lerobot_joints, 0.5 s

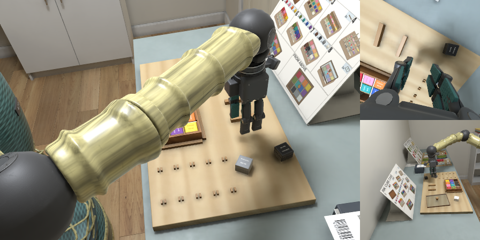R joints 128 51 55 95 113 85 36, 766 -353 107, -1 1 -100, 0 -100 -1, 46. Torso joints 443. Camera 499 -866 691, 15 69 -71, 95 -30 -10
{"j1.pos": 128.2, "j2.pos": 50.9, "j3.pos": 54.7, "j4.pos": 95.0, "j5.pos": 113.4, "j6.pos": 84.6, "j7.pos": 35.7, "grip.pos": 41, "t1.pos": 443.1}

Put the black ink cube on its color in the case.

{"j1.pos": 123.6, "j2.pos": 49.7, "j3.pos": 54.1, "j4.pos": 83.0, "j5.pos": 112.1, "j6.pos": 83.9, "j7.pos": 21.2, "grip.pos": 41, "t1.pos": 443.1}
